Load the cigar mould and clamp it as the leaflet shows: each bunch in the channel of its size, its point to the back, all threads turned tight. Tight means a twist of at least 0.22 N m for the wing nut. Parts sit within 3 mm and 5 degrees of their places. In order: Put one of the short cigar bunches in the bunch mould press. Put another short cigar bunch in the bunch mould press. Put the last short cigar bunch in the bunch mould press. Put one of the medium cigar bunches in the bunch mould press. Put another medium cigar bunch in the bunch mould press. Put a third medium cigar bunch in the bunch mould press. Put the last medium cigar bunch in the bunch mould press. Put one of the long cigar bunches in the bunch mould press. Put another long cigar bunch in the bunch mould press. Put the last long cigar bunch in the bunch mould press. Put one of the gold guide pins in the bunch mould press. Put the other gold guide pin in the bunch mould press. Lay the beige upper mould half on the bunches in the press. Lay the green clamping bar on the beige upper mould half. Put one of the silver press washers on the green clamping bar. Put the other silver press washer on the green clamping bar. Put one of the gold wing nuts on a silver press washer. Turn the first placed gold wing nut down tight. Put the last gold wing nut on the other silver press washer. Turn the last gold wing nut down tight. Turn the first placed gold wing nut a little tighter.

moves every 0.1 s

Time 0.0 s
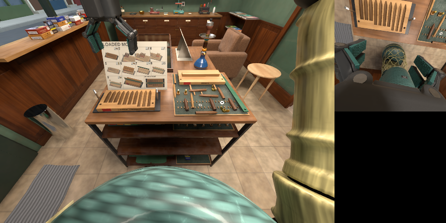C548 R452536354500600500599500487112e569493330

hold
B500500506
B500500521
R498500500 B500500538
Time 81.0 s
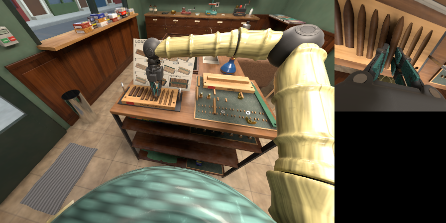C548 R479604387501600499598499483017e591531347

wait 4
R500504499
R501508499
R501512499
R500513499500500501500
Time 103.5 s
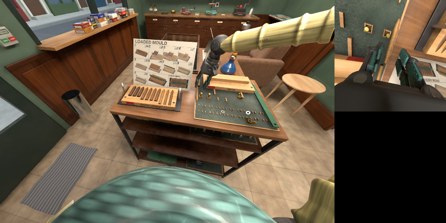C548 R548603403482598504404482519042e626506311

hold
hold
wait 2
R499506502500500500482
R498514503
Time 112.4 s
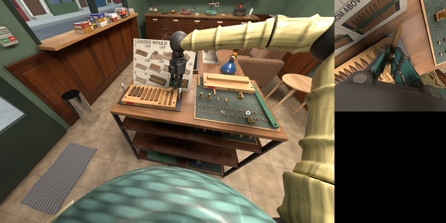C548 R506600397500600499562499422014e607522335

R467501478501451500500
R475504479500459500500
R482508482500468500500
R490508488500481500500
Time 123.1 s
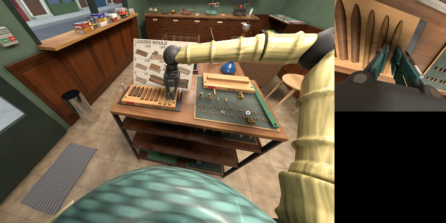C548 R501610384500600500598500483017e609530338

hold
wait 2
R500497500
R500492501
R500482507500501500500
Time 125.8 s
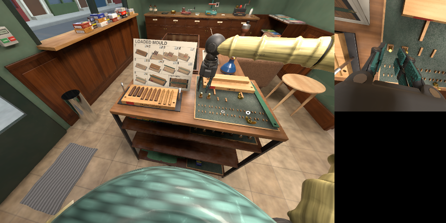C548 R549602392500600500594500467032e640533315

R500510500
R500516500
R500518500
R499514499
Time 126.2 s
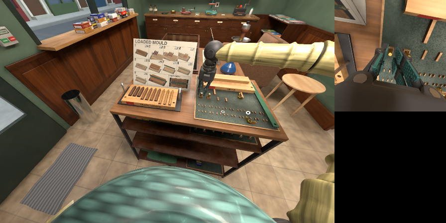C548 R549609392500600500594500467020e640535316

R499508499
R500504500
hold
R500500500
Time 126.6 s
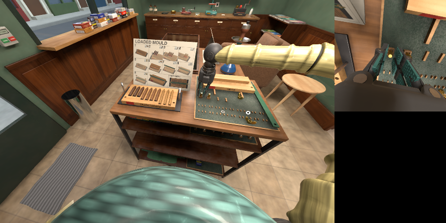C548 R549610392500600500594500467020e640536316

R499500500500500500480
hold
hold
hold
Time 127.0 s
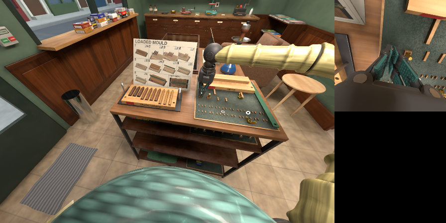C548 R549610392500600500594500467004e640536316

R500499499
hold
hold
hold
hold
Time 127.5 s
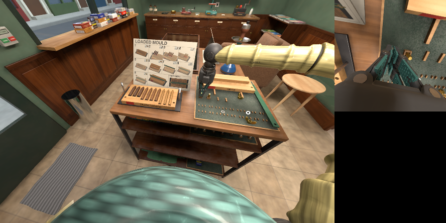C548 R549610392500600500594500467003e640536316

R500496500
R499490500500501500500
R496478500500502500500
R492470501500504500500
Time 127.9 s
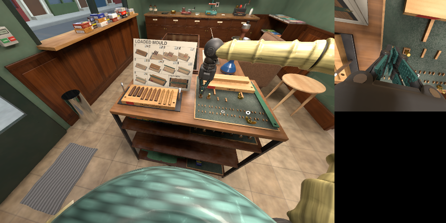C548 R548604393500600500593500464003e640534316

R480471504500510499500
R466478507500517499500
R451488510500524500500
R440496509501530501500
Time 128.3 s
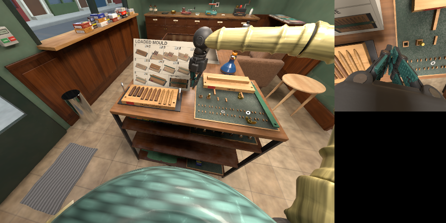C548 R532596396500600500579499438003e629526322

R435499508501533500500e451486530
R433499506501534500500
R432500504501535501500
R432500501501535501500
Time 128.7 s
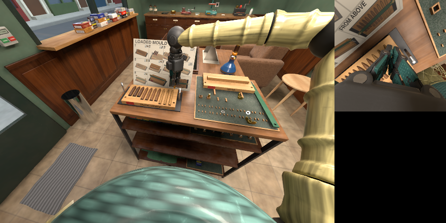C548 R502596398501600500537499407003e605519335

R432500499501535501500
R432501497501535501500
R432501494501535501500
R433500491501535501500
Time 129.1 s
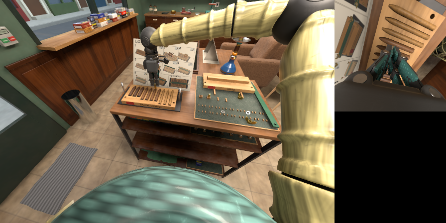C548 R477596397501600500491500400003e579512341

R433499489501535501500
R434500487500534501500e438486499
R435502485500534501500
R439504484501532501500
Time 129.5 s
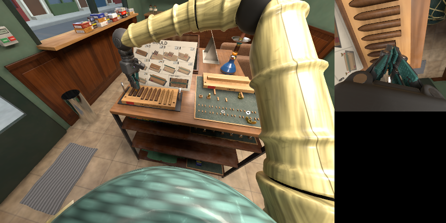C548 R448596392501600499442500419003e551507342

R449510485501527501500
R462515488501521501500
R478514493500513501500
R490509496500506500500
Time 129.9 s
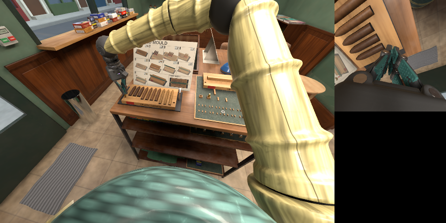C548 R430602387501600500419501441003e534506340

R497504499
R499501500500501501500
R500500500
R501500500500500500500
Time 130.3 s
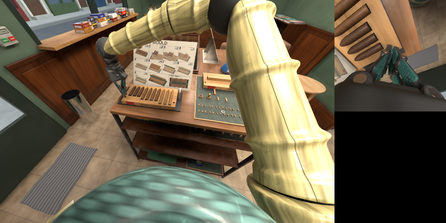C548 R429603387500600500418500443003e533507341

hold
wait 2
R501499500
hold
hold
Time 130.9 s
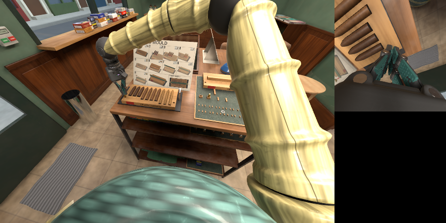C548 R430603387500600500418500443003e533507340

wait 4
R500501499
R500502499500499500500
R500503499
R500504500
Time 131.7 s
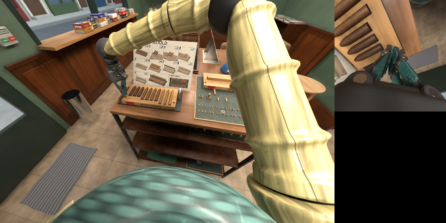C548 R430603386500600500418500443003e533507341

R500504500
R500504500
R500506499
R499506499
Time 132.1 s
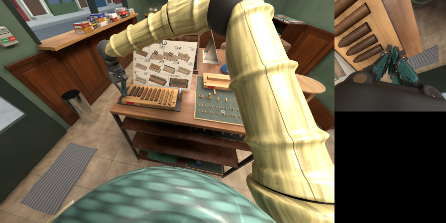C548 R430606386500600500418501442003e533508341

R499505499
R499504499
R500505499
R500505499
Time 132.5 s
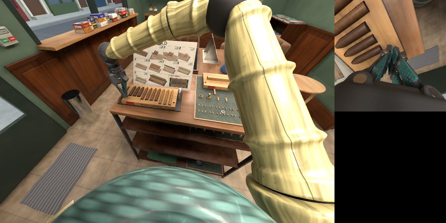C548 R430608386501600500418501442003e533509342

R499504499
R500500500500500500500
hold
hold
hold
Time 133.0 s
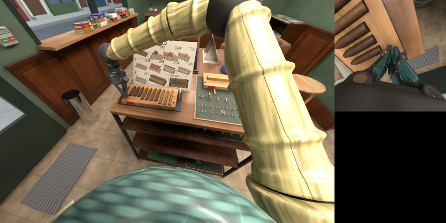C548 R430608387500600500418501442003e533509342

hold
hold
R499500499500500500510
R499500499500500500508
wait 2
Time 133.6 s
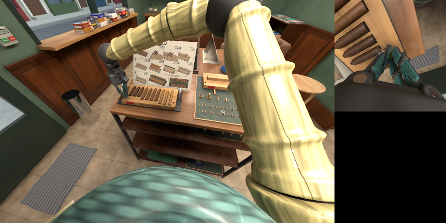C548 R430609386501600501418501442011e533509342

hold
hold
R500495500
R502488500
R510475500
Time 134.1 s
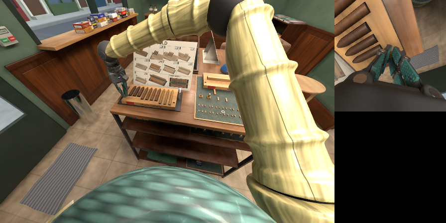C548 R430606386500600500418501442011e533508341

R521465500500499500500
R538462501
R551468502
R561481503500499499500
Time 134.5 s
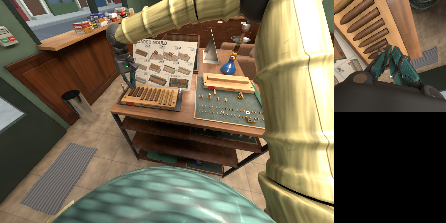C548 R448591387500600501419501441011e549500337

R567492503500498499518e557489489
R569498502e558493488
R569500502499499500500e558496487
R569500502
